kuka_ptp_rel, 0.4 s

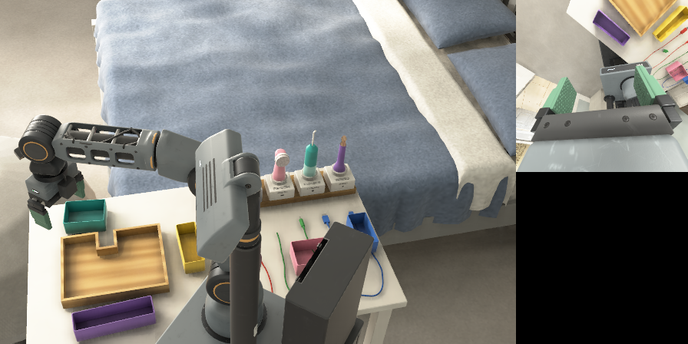R joints -22 0 90 0 90 22, 405 139 1287, 0 0 -100, 0 -100 0, 94. Torso joints 563. Base. Camera -404 783 2334, 33 -63 -70, -87 -49 3

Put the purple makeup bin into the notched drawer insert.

PTP_REL {A1 0.99, A2 -1.06, A3 6.54, A4 -0.01, A5 -5.45, A6 -4.95}
GRIP(54.0)
SET_base({forward -0.2, left 0.0, turn_left -0.11})
